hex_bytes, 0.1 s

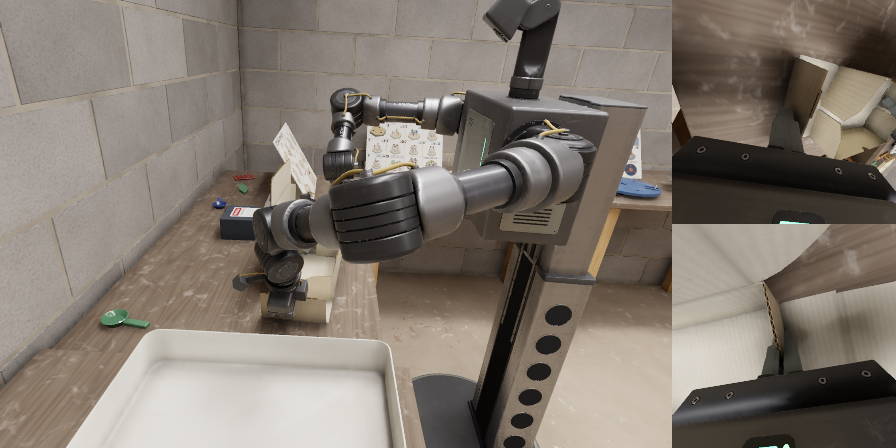R -58 556 1062, -45 89 4, 10 0 99, 3. L -76 535 717, 5 90 44, 10 -44 89, 0. Base. Camera 581, 2 41 91, 100 -5 0

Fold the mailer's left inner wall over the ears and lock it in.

800800800800800800F887FE7DC83B7B2800803FFF800800800
